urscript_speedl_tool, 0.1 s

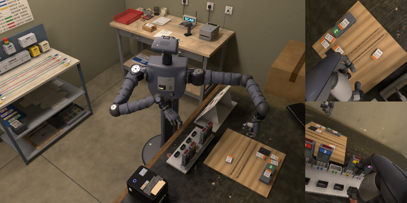R 121 1287 1222, 27 96 -7, 58 -22 -78, 43, tips 15 18 125, 23 75 126, 7 75 125, -10 40 66, -21 39 59. L 555 1283 1135, -57 72 40, -50 -69 53, 14, tips 17 -26 107, 17 -68 108, 7 -43 74, -10 -40 66, -22 -39 60. Base. Camera 2362, -3 66 75, 100 4 0

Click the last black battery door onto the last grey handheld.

speedl(in_tool([0.000, 0.000, 0.000, 0.00, 0.00, 0.00]), a=5) # right
rq_move(142) # right
set_thumb([0.000, 0.000, 0.000]) # right
set_index([0.000, 0.000, 0.000]) # right
set_middle([0.000, 0.000, 0.000]) # right
set_ring([0.000, 0.000, 0.000]) # right
set_little([0.000, 0.000, 0.000]) # right
speedl(in_tool([-0.072, -0.183, 0.013, 0.25, 0.40, -1.39]), a=5) # left
rq_move(215) # left
set_thumb([0.000, 0.000, 0.000]) # left
set_index([0.000, 0.000, 0.000]) # left
set_middle([0.000, 0.000, 0.000]) # left
set_ring([0.000, 0.000, 0.000]) # left
set_little([0.000, 0.000, 0.000]) # left
set_base([0.000, 0.000, 0.00])
